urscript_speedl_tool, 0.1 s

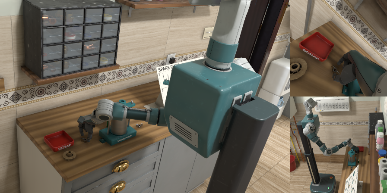R -146 842 1121, 0 100 1, -68 0 74, 20, tips 15 22 125, 15 71 125, 6 44 74, -10 40 66, -22 39 59. Base. Camera 1721, 7 47 88, 99 -15 0

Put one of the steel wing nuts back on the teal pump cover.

speedl(in_tool([0.001, -0.001, 0.022, 0.00, 0.00, 0.00]), a=5)
rq_move(201)
set_thumb([0.000, 0.000, 0.000])
set_index([0.000, 0.000, 0.000])
set_middle([0.000, 0.000, 0.000])
set_ring([0.000, 0.000, 0.000])
set_little([0.000, 0.000, 0.000])
set_base([0.000, 0.000, 0.00])
